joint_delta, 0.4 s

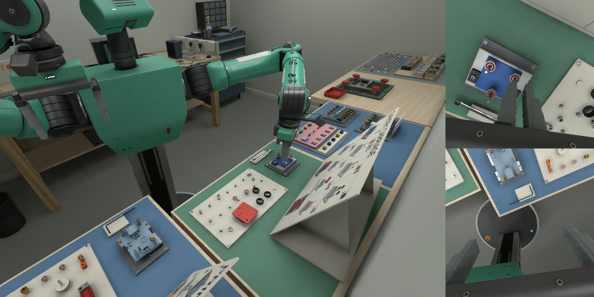R joints 125 46 -79 121 -49 106 -97, 363 -176 342, 0 0 -100, 0 -100 0, 110. L joints 119 74 -119 122 95 -85 77, 458 380 76, 0 0 -100, 52 -85 1, 9. Torso joints 556. Camera 891 -115 556, -71 40 -58, 52 85 -5

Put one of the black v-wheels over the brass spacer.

L483363509471536548681501
